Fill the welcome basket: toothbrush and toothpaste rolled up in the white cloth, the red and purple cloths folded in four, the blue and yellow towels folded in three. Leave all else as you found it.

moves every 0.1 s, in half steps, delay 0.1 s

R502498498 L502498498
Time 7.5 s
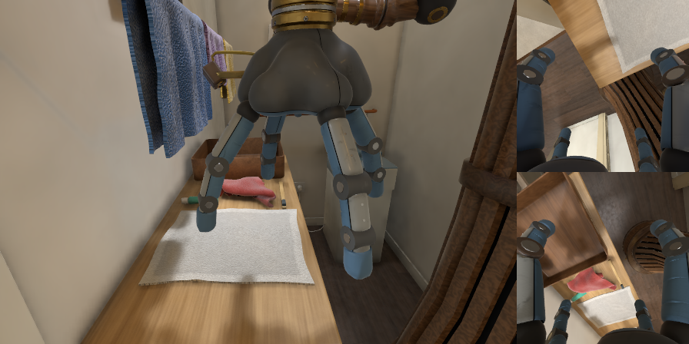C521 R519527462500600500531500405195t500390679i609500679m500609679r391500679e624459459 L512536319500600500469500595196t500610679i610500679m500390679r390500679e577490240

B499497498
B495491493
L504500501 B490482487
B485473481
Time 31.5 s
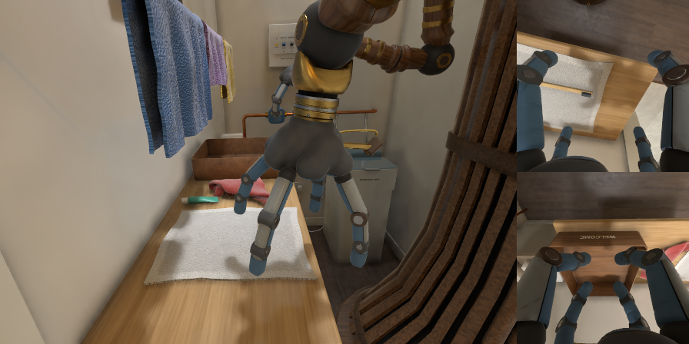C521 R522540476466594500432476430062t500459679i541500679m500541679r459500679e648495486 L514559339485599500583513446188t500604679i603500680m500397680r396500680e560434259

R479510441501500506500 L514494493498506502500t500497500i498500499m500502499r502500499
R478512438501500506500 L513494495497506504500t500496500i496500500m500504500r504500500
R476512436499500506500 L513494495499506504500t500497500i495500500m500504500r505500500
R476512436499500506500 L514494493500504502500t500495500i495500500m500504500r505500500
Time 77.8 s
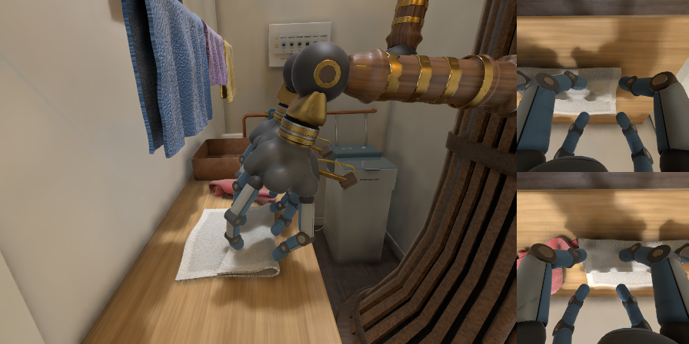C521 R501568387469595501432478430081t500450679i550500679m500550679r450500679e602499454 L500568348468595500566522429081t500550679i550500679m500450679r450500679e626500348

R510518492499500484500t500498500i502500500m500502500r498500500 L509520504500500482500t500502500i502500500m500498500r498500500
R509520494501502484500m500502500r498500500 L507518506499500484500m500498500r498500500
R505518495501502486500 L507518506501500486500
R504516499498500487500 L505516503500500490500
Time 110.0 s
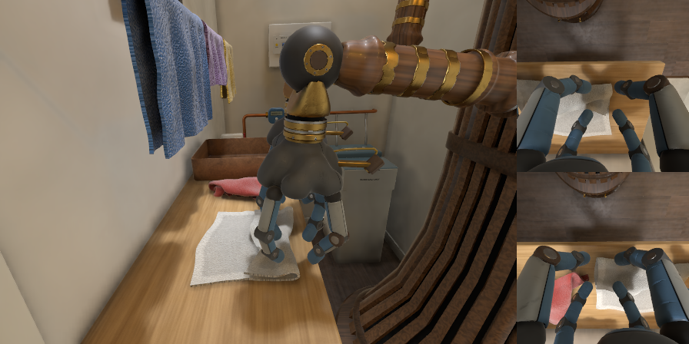C521 R518569389493600501428495430062t500458678i540500678m500539678r460500678e604500455 L514569341492600500569506428059t500540679i539500678m500461678r461500678e623501346

R493526493498500508500t500501500i498500500m500498500r502500500 L496526507499500506500t500496498i493500498m500507498r507500498
R497522495499500506500t500499501i501500501m500501501r499500501 L498524508499500506500t500499500i499500500m500499500r499500500
R498520498499500504500t500501500i499500500r501500500 L499518506t500498500i497500499m500502499r502500499
R500518500t500504499i495500498m500496498r505500498 L500518502t500495499i494500498m500506498r506500498
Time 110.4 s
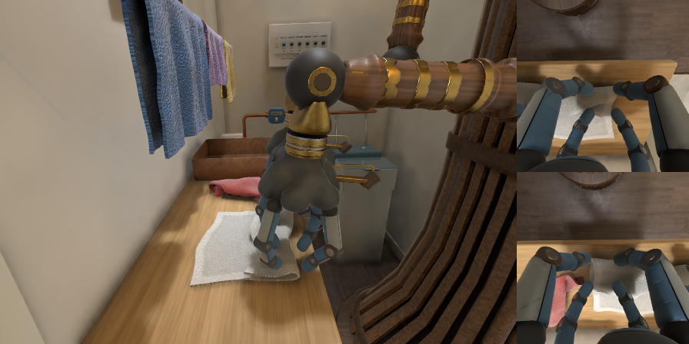C521 R517574388489599500429492430060t500459679i539500679m500538679r461500679e604500455 L513574342489599500569508428055t500538678i536500678m500463678r464500678e625501346

R500516500500500502500t500503500i499500500m500499500r501500500 L500516500500500502500t500493498i490500497m500510497r510500497
R500516500t500502499i497500499m500496499r503500499 L500514500t500502501i504500502m500497502r496500502
R502514500t500499501i502500501m500502501r498500501 L502514502i507500503m500493503r493500503
R502510502t500500501 L502512502m501490504
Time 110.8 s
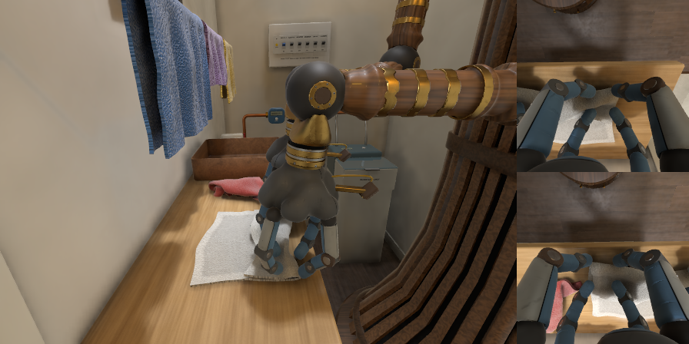C521 R516578388488599500429492430054t500462678i536500678m500536678r464500678e604500455 L512578342488599500569508428052t500536678i535500678m499465678r465500678e625501346

R502508502 L502508502m501495502
hold
L502500500
Rt500502499i499500500m500499500r501500500 Lt500499500i498500500m500501500r501500500
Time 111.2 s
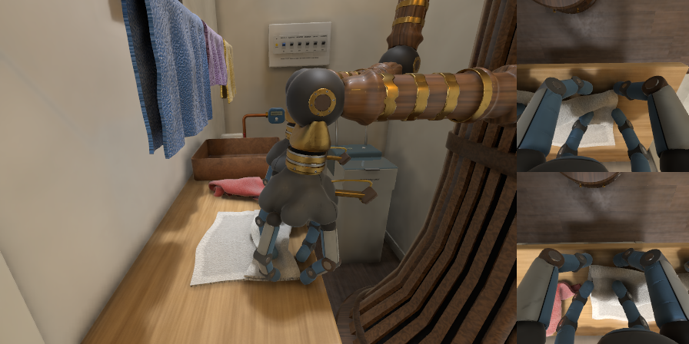C521 R516579388488599500429492430056t500462679i537500679m500537679r462500679e604500455 L512579342488599500569508428057t500538679i537500679m500462679r463500679e625501346

Rt500503499i497500499m500498499r503500499 Lt500498499i497500499m500504499r503500499
R502500502t500502500i499500500m500500501r501500500 Lt500495498i492500497m500508497r507500497
Rt500501500i498500500m500498500r502500500 Lt500492497i489500495m500512495r511500495
Rt500504499i494500498m500493498r506500498 Li490500496m500511496
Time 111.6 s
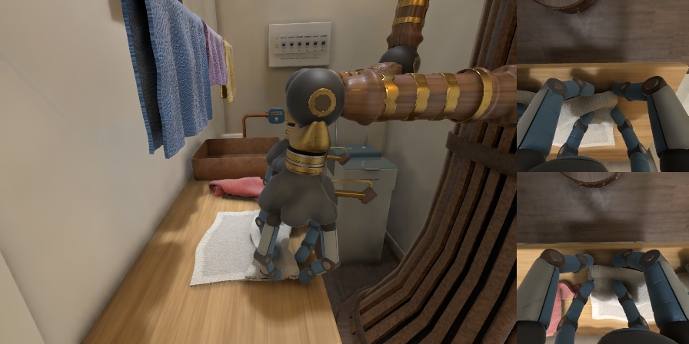C521 R516579388488599500429492430053t500465679i536500678m500537679r464500678e604500455 L512580342488599500569508428045t500533677i530500676m500469677r470500676e625501346

Rt500502500i498500500m500497500r502500500 Lr506500498
Rt500502500i499500500m500498500r502500500 Lt500498500r503500500
Rt500504498i495500498m500494498r505500498 Lt500498500i497499499m500503499r502500500
Rt500508497i489500496m500489496r511500496 L502500502500500498500m501503499r502500500
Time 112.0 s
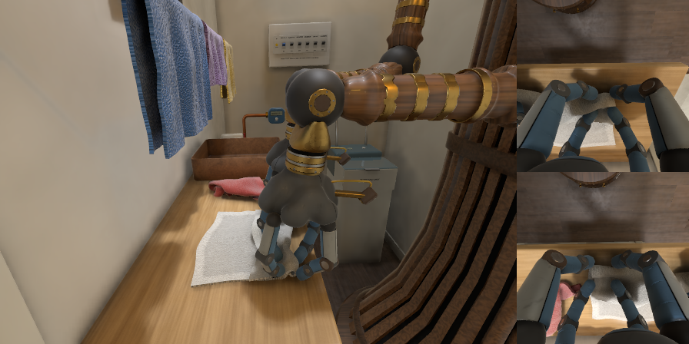C521 R516579388488599500429491430042t500469677i530500677m500531677r470500677e604500455 L512580342488599500569508428034t500528676i526501675m499474675r476500674e625501346

R504500501500500498500m500490496 Lt500498500i496499500m501504500r502500500
Lr502500500
Rt500502500i497500499m500496499r503500499 L504500501t500498500i496499499m501504499r502500500
Rt500502500i498500500r502500500 Lt500498499i495499498m501504498r503500499
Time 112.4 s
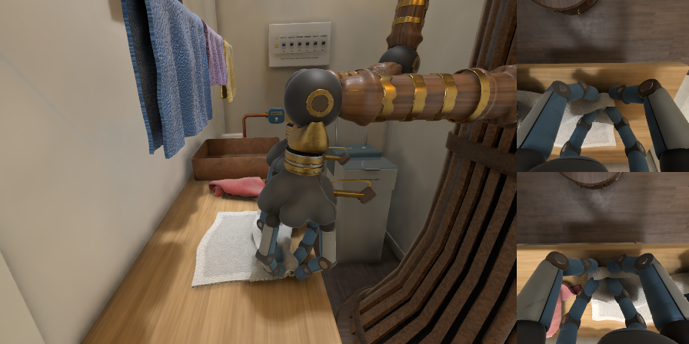C521 R516580388489599500429492430028t500475676i522500674m500522674r477500674e604500455 L512580342489599500569508428031t500526676i524501675m498476675r478500674e624501346

R502498500500500498500i498500500r502500500 L504498501498500498500t500498499m501505498
Rt500502500i498500500m500498500r502500500 Lt500498500
R502500502t500502500i497500500m500497500r503500500 L502500500500500498500m502504499r502500500
R504500503498500500500t500502499 Li496499499
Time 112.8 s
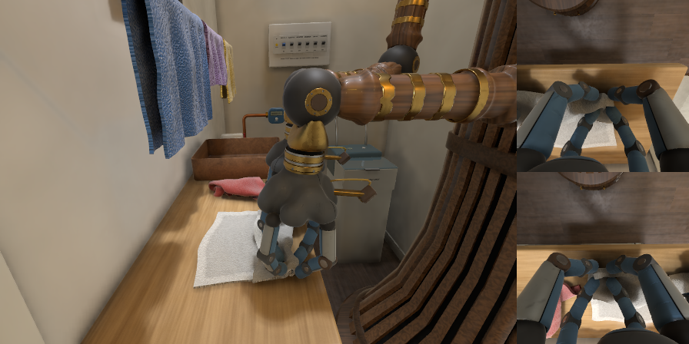C521 R517580388490599501429493430024t500477676i521500674m500521675r479500675e603499455 L512580342490600500569507428028t500525676i524501675m498478675r479500674e623501346

Rt500503499i497500499m500497499r503500499 L504500501t500499500i495499499m502504499r502500500
R504498501500500498500i497500499m500497499r503500499 Lt500498500r503500500
Li494499498m502504499
Rt500501500 L504500503498500498500t500498499m503505498
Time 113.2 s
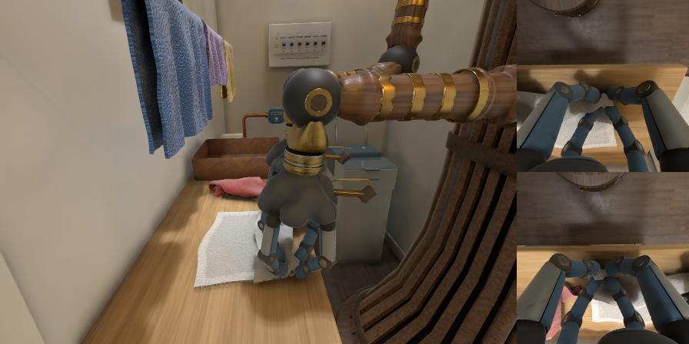C521 R517580388491600500429494430019t500480675i518500674m500518674r482500674e603499455 L513580342490600500569507428026t500523676i523501676m497478675r480500675e623501346

Li494499498m503505499r503500499
Rt500501500i498500500m500498500r502500500 Lt500498500
hold
Rt500502500 Lt500498500i494498498m503505499r503501499
Ri498500499m500498499r502500499 Lt500498499i493498497m503505498r504501498
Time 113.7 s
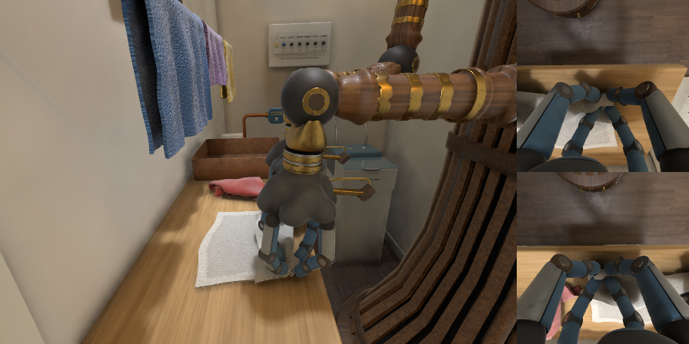C521 R517580388491600500429494430016t500481675i517500674m500517674r483500674e603499454 L513579343491600500570506428022t500521676i522502676m497480675r481499675e623501346

Rt500502500i497500499 Lt500498499
Rt500502500m500497499r502500499 Li493498497m503505498
hold
Ri497500499r503499499
Rt500502499m500497499
hold
Ri497500499m500496499r503500499
hold
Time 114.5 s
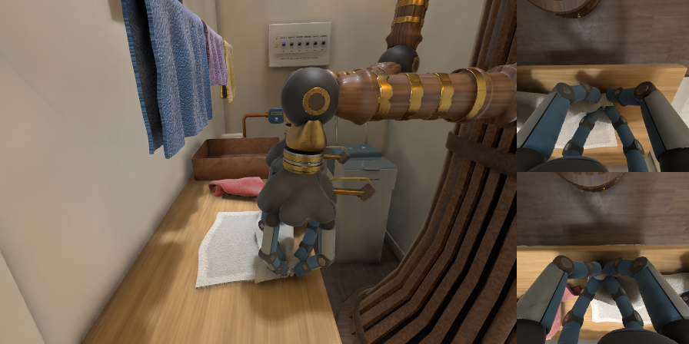C521 R517580388491600500429494430014t500482676i516500675m500516675r484500675e603499454 L513579343491600500569506428021t500521676i521502676m496480675r481499675e623501346

Ri496500498
R502496502500500498500t500503499 L502498498
R499490504 L502492498500500498500
R497484504r503499499 L500488498
R497482504498500498500m500496498 L498484498500500498500
R495478505r504499499 L498480500i493498497
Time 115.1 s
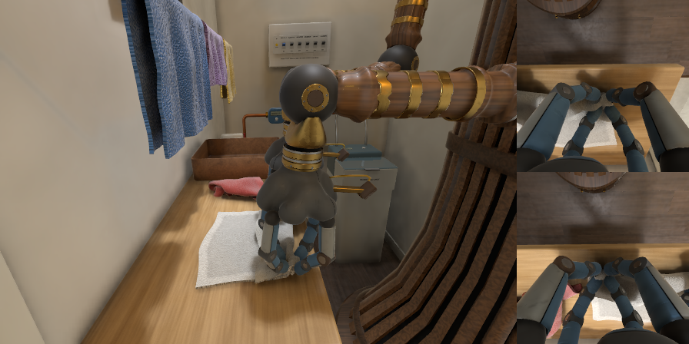C521 R516577388492600500429495430014t500483676i516500675m500516675r484501675e602499454 L513578342492600500570505428021t500521676i521502676m496480675r481499675e622501346

R493478505501500496500 L496476499498500498500
R495478503t500503499 L496476499499500496500t500498500r503500499
R495478503500500498500i495500498m500496498 L496478499m502504499
R493480505501500496500 L496478499500500498500r503500500
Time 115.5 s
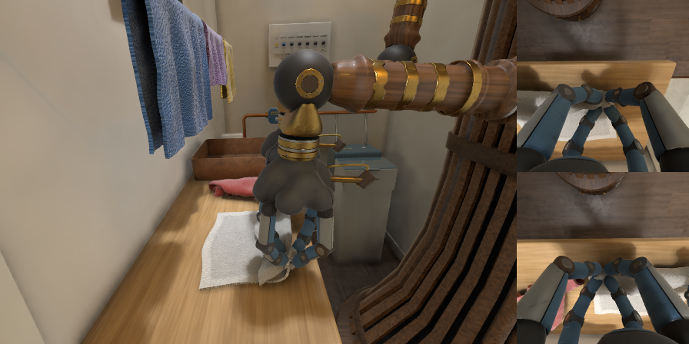C521 R515572389495600500428496430014t500483676i516500675m500516675r485501675e600499453 L512572342495600500570504428018t500520676i518501675m498482675r483499674e620501346

R489478504m500495498 L496478501500500498500t500498499i495499498r504501499
R487478504500500498500t500504499r504499498 L492478500499500496500i494499498m502505498
R487478505498500498500 L488478500
R485478505499500496500i495500498 L488476500500500498500
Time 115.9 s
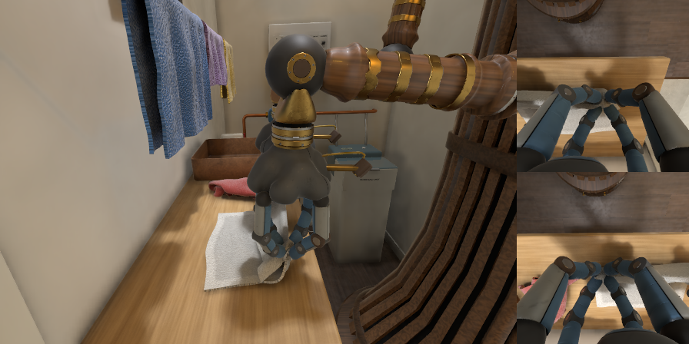C521 R512568389496600500428498430013t500483677i516500675m500516675r485501675e597498452 L510568341497600500570502428016t500519675i517500675m499483675r484500675e616501346

R483478505t500504498i494500498m500494498r505499498 L490478500500500498500
R483478505500500498500 L488478500501500496500t500498500
R485480505500500498500t500504498i493500497 L486478499
R485482503500500498500t500505498r506499497 L488480500498500498500m501505498r504500499
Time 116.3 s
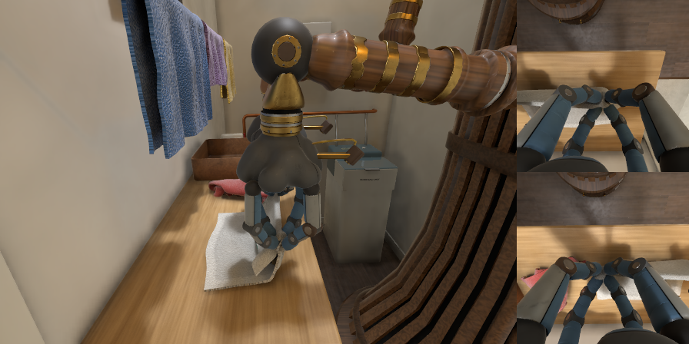C521 R508563390499600500428499430013t500483677i516500676m500516676r485501676e594497450 L507564341499600500570501428016t500519676i517500676m499483675r484500675e611501345

R485484503500500498500m500493496 L490482500498500498500t500498499i494500497
R489486504 L492486500m501506497
R493488503 L494490501t500497499i493500497r504501498
R495492503i492500496 L498492500
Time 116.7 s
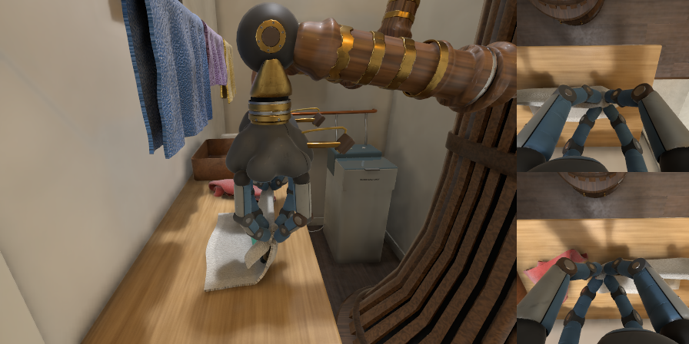C521 R505560390500600500428500430012t500484677i516500676m500516676r485502676e591496449 L504561341500600500570500428015t500518676i517500676m499483676r485499675e608501345

R499496504500500500500 Lr504501498
Lr505501498
Lm501506497
R502500502
